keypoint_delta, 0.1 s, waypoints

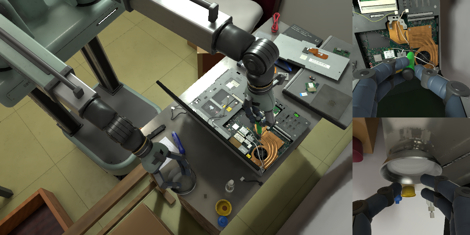R -60 783 220, 61 71 -36, 50 1 87, 26, tips 0 -22 146, 12 21 146, -12 21 147. L 177 689 357, 15 98 -12, 53 -19 -83, 6, tips 0 11 145, 12 -11 146, -12 -13 146. Camera 828, -8 87 48, 100 10 0

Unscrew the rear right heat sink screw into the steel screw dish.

R500500500502500504498500496t500500500i500500500m500500500 L501500502484502502512498498t500485493i500510496m500513495
